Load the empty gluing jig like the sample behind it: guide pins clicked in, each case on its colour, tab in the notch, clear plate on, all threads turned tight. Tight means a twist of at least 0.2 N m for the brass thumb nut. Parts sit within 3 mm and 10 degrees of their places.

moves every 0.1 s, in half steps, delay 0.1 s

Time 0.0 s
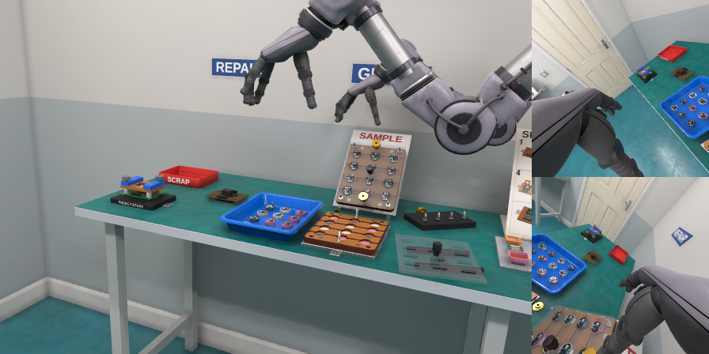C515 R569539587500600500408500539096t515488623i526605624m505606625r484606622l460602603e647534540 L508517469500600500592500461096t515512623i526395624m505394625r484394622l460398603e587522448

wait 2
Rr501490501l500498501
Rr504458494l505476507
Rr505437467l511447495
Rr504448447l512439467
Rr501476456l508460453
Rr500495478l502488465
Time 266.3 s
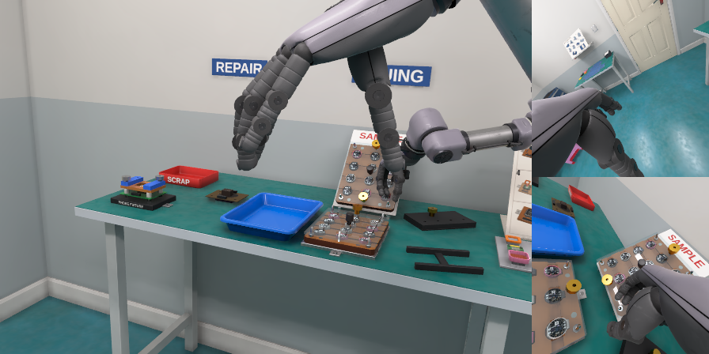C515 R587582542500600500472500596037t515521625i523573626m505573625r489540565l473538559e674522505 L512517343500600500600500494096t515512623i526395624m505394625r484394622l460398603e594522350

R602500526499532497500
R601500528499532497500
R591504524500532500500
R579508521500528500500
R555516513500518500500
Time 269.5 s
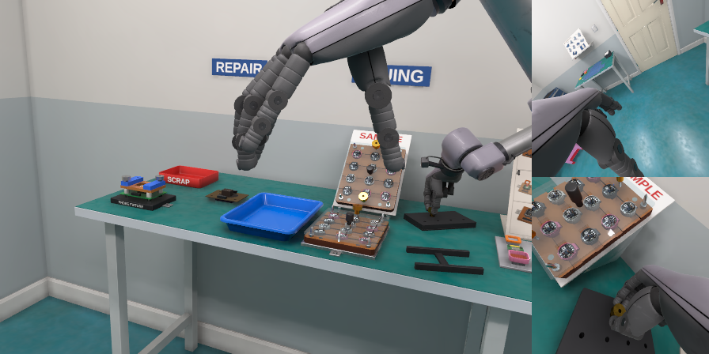C515 R618593549500600500506500600018t515529624i522561626m505562625r489540562l473538556e690510511 L512517343500600500600500494096t515512623i526395624m505394625r484394622l460398603e594522351

Rr500501497l500501498
hold
Rr500501498l500501498
R502486501500496500500
R502464501500488500500r500501498l500501498
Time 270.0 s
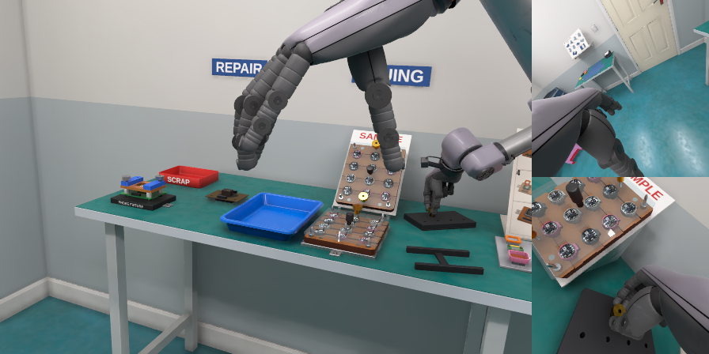C515 R618593549500600500506500600018t515529624i522561626m505562625r488541558l473539553e690510511 L512517343500600500600500494096t515512623i526395624m505394625r484394622l460398603e594522351

R488444493500476500500
R464434475500460500500
R438446452498450499500
R418472435498450499500
R407494426500454500500
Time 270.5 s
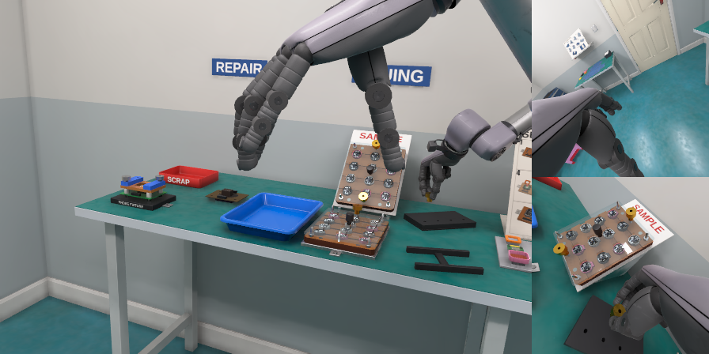C515 R611581544500600500479500598018t515529624i522561626m505562625r488542556l472540551e690494523 L512517343500600500600500494096t515512623i526395624m505394625r484394622l460398603e594522351

R405502422499454502500
R406500427499454502500
R405500429500452500500
R406500427500454500500
R406500427500454500500
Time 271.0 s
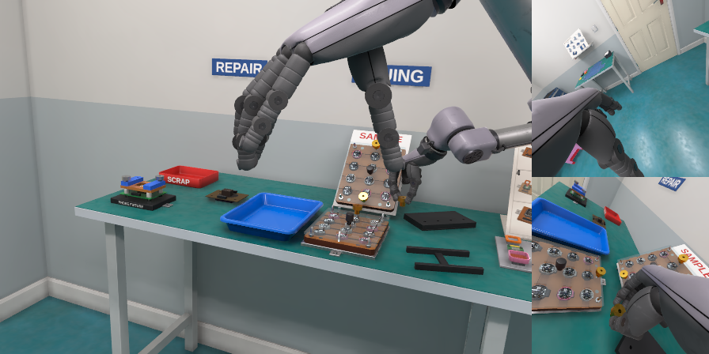C515 R587580525501600500441500581018t515529624i522561626m505562625r488542556l472540551e683522501 L512517343500600500600500494096t515512623i526395624m505394625r484394622l460398603e594522351

R406500427500454500500
R406500427499452502500
R406498427499454502500
R408498428500454500500
R414502434500456500500
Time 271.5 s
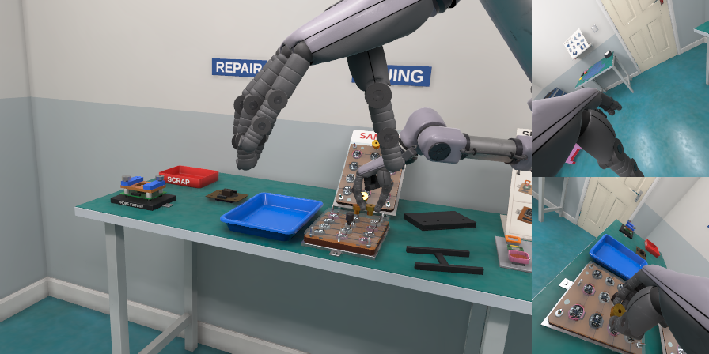C515 R562580506500600500413501550018t515529624i522561626m505562625r488542556l472540551e664536482 L512517343500600500600500494096t515512623i526395624m505394625r484394622l460398603e594522351

R426504444499460502500
R451510462499472502500
R472518478502486501500
R489520488
hold
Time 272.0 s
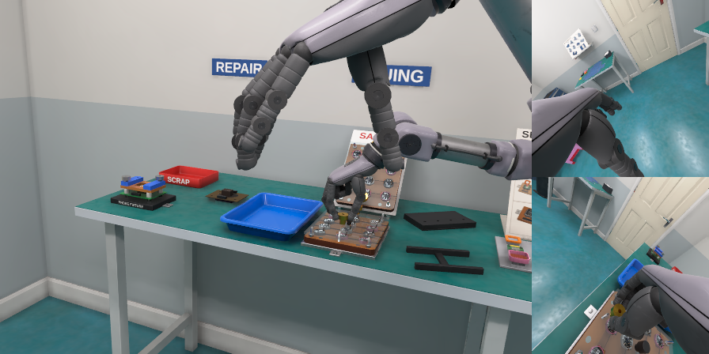C515 R546582493500600500403500523018t515529624i522561626m505562625r488542556l472540551e648539472 L512517343500600500600500494096t515512623i526395624m505394625r484394622l460398603e594522351

R500502500
hold
hold
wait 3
R500502500
R499506502
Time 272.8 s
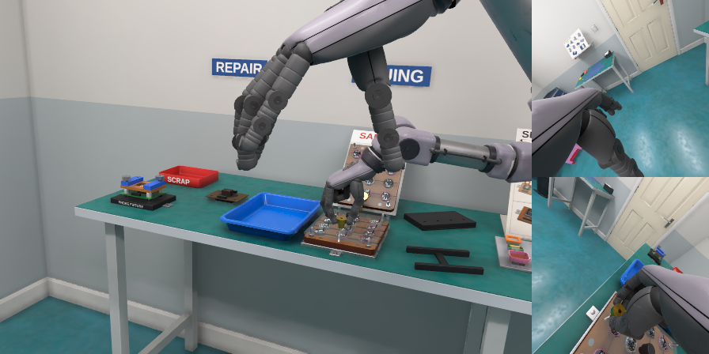C515 R545583493500600500403500523018t515529624i522561626m505562625r488542556l472540551e648540471 L512517343500600500600500494096t515512623i526395624m505394625r484394622l460398603e594522351

R497510501
R497510501
R500512500
R502512501
R500512500
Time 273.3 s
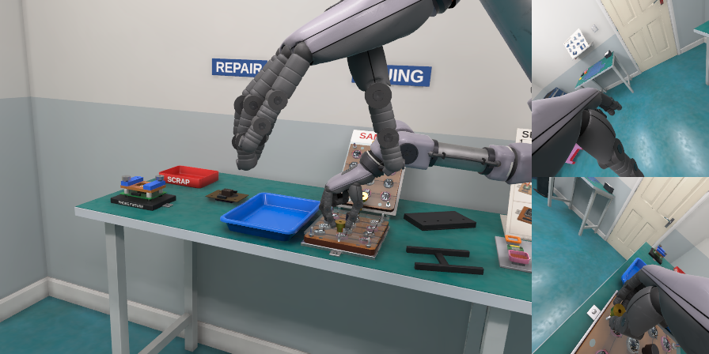C515 R545586493500600500403500523018t515529624i522561626m505562625r488542556l472540551e647540470 L512517343500600500600500494096t515512623i526395624m505394625r484394622l460398603e594522351

R500510500
R500510500
hold
R500502500
hold
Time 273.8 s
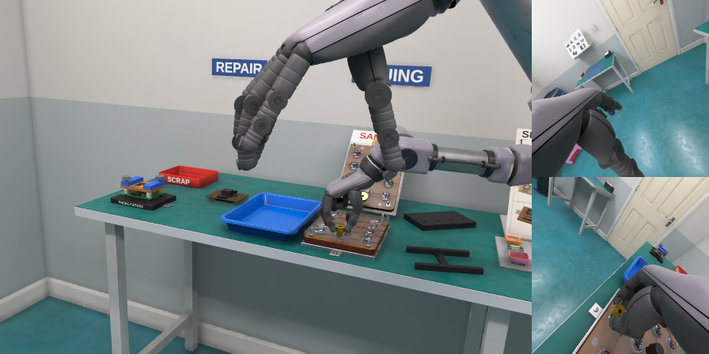C515 R545588493500600500403500523018t515529624i522561626m505562625r488542556l472540551e647540470 L512517343500600500600500494096t515512623i526395624m505394625r484394622l460398603e594522351

hold
R499500502498544499500t503522493i499487496m500490496r500501500
R499502502498586499500t504532487i498481493m500485493
R497502501500604500500t504535485i498480492m500485493
R499502502503606499500m500484492
R499500502503610499500
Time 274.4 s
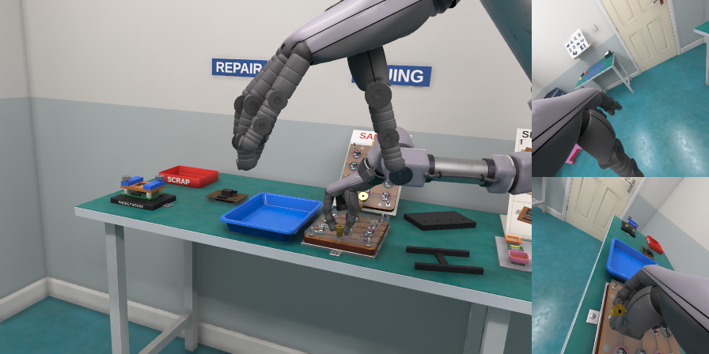C515 R544589493500600499431501572016t515529624i522560626m505561625r488543556l472540551e643540460 L512517343500600500600500494096t515512623i526395624m505394625r484394622l460398603e594522351

R499500502501610498500
R501500503501608498500
R501500503501610498500
R501500503501610498500
R501500503498608499500
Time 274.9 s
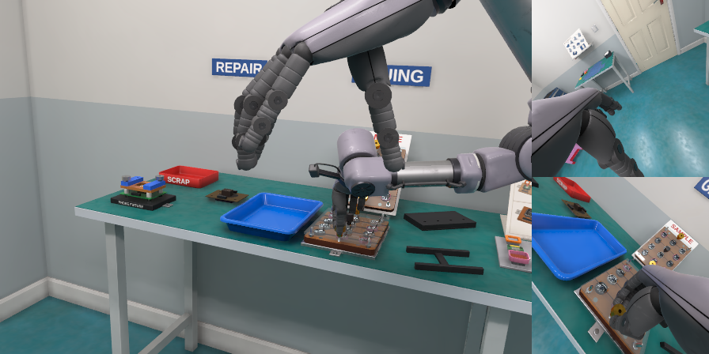C515 R545589494499600500531500595016t514530624i522560626m505561625r488543556l472540551e617533453 L512517343500600500600500494096t515512623i526395624m505394625r484394622l460398603e594522351

R502500501498608499500
R502500501498608499500t504527490i499485495m500488495
R502500501498606499500t501509498i500495499m500496499
R502500501498594499500t500499500i500501500m500499500
R501500498498520499500m500500499
